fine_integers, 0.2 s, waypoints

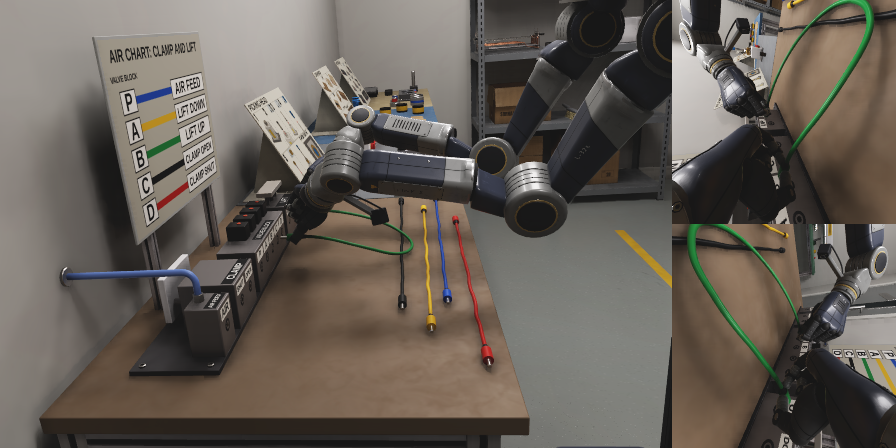R 656 -175 910, 66 5 -75, -3 100 4, 3, tips 17 33 107, 18 57 109, 6 45 63, -10 43 55, -22 42 51. L 658 -16 909, 66 -5 -75, 4 100 -3, 3, tips 17 -33 107, 18 -57 109, 7 -45 62, -10 -43 55, -22 -42 51. Base. Camera 426 1006 1282, 14 -94 -32, -99 -11 -9
65611,-17502,91009,-196,24178,565,299,1698,3327,10677,1836,5724,10872,631,4529,6256,-1002,4337,5544,-2198,4226,5055,65795,-1626,90943,299,24204,-562,281,1697,-3329,10671,1827,-5727,10874,675,-4493,6197,-1009,-4320,5505,-2228,-4211,5073,0,0,0

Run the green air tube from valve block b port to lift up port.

66105,-17725,89805,-207,24270,534,28,1782,4128,10195,2072,4692,10200,633,4528,6265,-1014,4365,5527,-2160,4225,5053,66351,-1395,89668,168,24103,-571,0,1724,-4122,10191,2031,-4715,10264,673,-4495,6188,-1065,-4357,5509,-2187,-4206,5101,2,-3,2
